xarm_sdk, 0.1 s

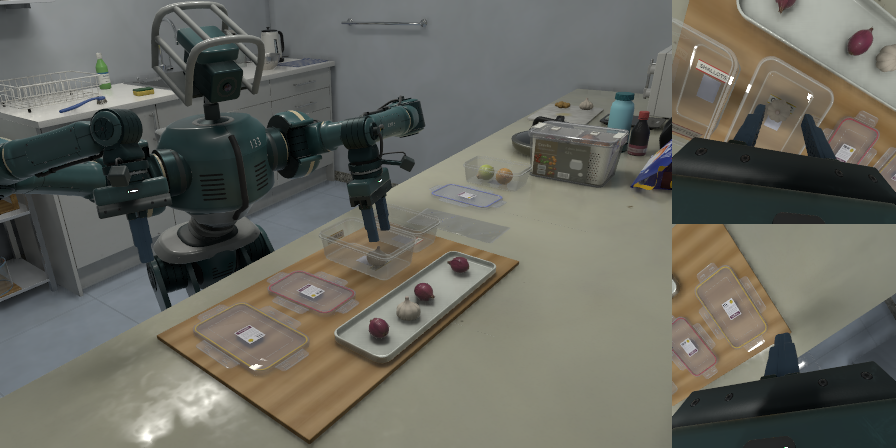R 443 -323 171, 30 -5 -95, -14 -99 0, 0. L 488 141 93, 19 9 -98, 46 -89 1, 52. Base. Camera 1276 -529 569, -74 53 -41, 59 81 -4
right.set_servo_cartesian([442.7, -322.5, 171.5, 179.8, -17.8, -8.1])
right.set_gripper_position(0)
left.set_servo_cartesian([488.5, 141.3, 92.7, 179.5, -11.9, 27.3])
left.set_gripper_position(400)
base.move(0.0, 0.0, 0.0)

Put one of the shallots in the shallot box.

right.set_servo_cartesian([442.6, -322.4, 171.6, 179.8, -17.8, -8.1])
left.set_servo_cartesian([516.1, 137.1, 107.6, 179.7, -12.0, 20.2])
base.move(-0.2, -0.1, 0.0)
